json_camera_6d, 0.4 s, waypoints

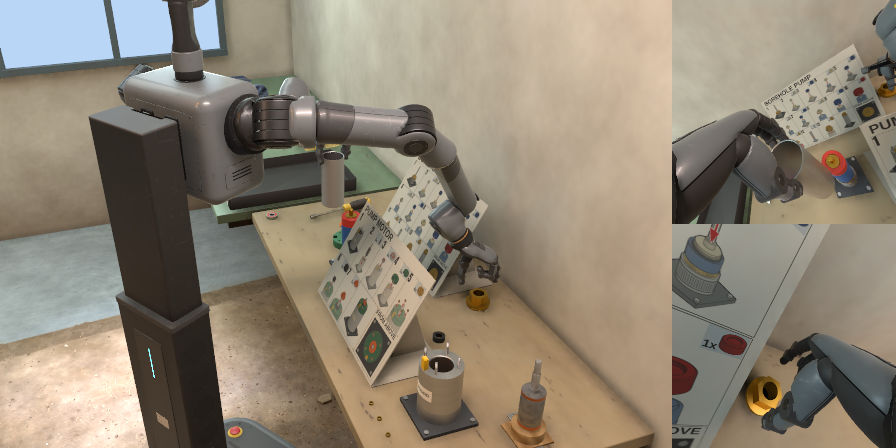R 386 150 1790, 2 88 47, 100 0 -4, 50, tips 17 1 124, 28 91 125, 6 44 75, -13 40 66. L -10 -189 1858, 3 88 47, -84 28 -47, 57, tips 17 -10 124, 27 -84 125, 6 -84 125, -14 -43 56. Base. Camera 1857, -2 -88 -48
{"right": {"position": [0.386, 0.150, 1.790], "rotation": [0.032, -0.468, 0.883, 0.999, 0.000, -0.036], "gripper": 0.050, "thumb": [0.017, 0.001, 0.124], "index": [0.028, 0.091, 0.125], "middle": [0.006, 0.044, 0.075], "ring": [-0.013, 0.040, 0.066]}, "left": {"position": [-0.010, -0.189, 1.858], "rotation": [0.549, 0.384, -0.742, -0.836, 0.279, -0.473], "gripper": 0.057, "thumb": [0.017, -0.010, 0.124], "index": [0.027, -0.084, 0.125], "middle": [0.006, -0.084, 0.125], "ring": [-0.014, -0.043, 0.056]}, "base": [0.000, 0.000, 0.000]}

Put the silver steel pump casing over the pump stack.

{"right": {"position": [0.386, 0.151, 1.790], "rotation": [0.032, -0.469, 0.883, 0.999, 0.000, -0.036], "gripper": 0.049, "thumb": [0.017, 0.001, 0.124], "index": [0.028, 0.091, 0.125], "middle": [0.006, 0.044, 0.075], "ring": [-0.013, 0.040, 0.066]}, "left": {"position": [0.035, -0.176, 1.842], "rotation": [0.548, 0.389, -0.740, -0.836, 0.290, -0.467], "gripper": 0.042, "thumb": [0.018, -0.031, 0.121], "index": [0.027, -0.073, 0.124], "middle": [0.005, -0.073, 0.123], "ring": [-0.013, -0.042, 0.056]}, "base": [0.000, 0.000, 0.000]}
